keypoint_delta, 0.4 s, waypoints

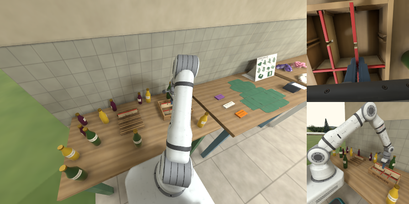R 171 682 669, -1 100 0, -26 0 97, 4. Base. Camera 769, 0 71 71, 100 0 0

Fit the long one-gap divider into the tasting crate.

R499529499500499505503499496
